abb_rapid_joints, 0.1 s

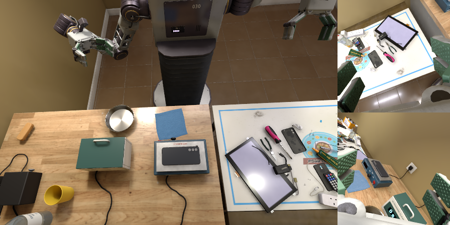R joints -10 25 62 142 -67 82 -48, 355 -362 324, 70 71 -7, 68 -64 37, 112. L joints 86 123 -44 141 -68 73 19, 359 406 350, 68 -7 -73, -12 -99 -2, 112. Torso joints 343. Camera 830 -78 822, -40 -4 -91, 3 100 -5
T_ROB_R: MoveAbsJ [-10.5,25.0,62.0,141.7,-66.9,81.8,-48.1], vmax, fine, tool0;
T_ROB_R: g_MoveTo 111.9;
T_ROB_L: MoveAbsJ [86.3,122.6,-43.7,141.1,-67.7,73.3,18.9], vmax, fine, tool0;
T_ROB_L: g_MoveTo 112.0;
Set_torso [342.9];

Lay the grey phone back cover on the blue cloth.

T_ROB_R: MoveAbsJ [-10.5,25.0,62.0,141.6,-66.9,81.9,-48.1], vmax, fine, tool0;
T_ROB_L: MoveAbsJ [86.2,122.6,-43.7,141.1,-67.7,73.3,18.9], vmax, fine, tool0;
